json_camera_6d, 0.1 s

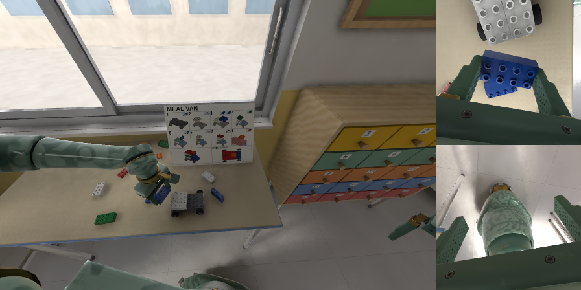R 474 260 323, -4 80 60, 47 55 -69, 110. L -214 185 551, 0 70 72, -41 65 -64, 62. Base. Camera 614, 0 -70 -72
{"right": {"position": [0.474, 0.260, 0.323], "rotation": [0.882, -0.257, 0.395, 0.470, 0.545, -0.694], "gripper": 0.110}, "left": {"position": [-0.214, 0.185, 0.551], "rotation": [0.912, 0.292, -0.288, -0.410, 0.654, -0.636], "gripper": 0.062}, "base": [0.000, 0.000, 0.000]}

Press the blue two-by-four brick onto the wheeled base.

{"right": {"position": [0.475, 0.260, 0.323], "rotation": [0.882, -0.257, 0.395, 0.470, 0.546, -0.694], "gripper": 0.110}, "left": {"position": [-0.161, 0.185, 0.549], "rotation": [0.982, 0.135, -0.133, -0.189, 0.705, -0.684], "gripper": 0.052}, "base": [0.000, 0.000, 0.000]}
